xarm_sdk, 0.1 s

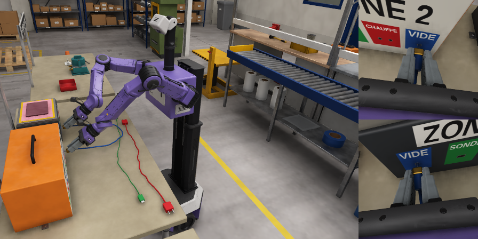R 644 -114 65, 80 -11 -59, -13 -99 0, 17. L 676 125 68, 81 -12 -57, -15 -99 0, 17. Base. Camera 830 1309 871, -48 -72 -49, -84 53 5
right.set_servo_cartesian([643.8, -114.2, 65.1, -179.9, -53.6, -7.7])
right.set_gripper_position(153)
left.set_servo_cartesian([675.7, 125.3, 67.9, 179.8, -55.5, -8.5])
left.set_gripper_position(153)
base.move(0.0, 0.0, 0.0)

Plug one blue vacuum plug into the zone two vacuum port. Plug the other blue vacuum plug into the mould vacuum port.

right.set_servo_cartesian([661.9, -117.1, 65.9, -179.9, -54.5, -7.9])
right.set_gripper_position(0)
left.set_servo_cartesian([695.1, 122.6, 67.7, 180.0, -56.1, -8.9])
left.set_gripper_position(0)
base.move(-0.2, 0.0, 0.0)
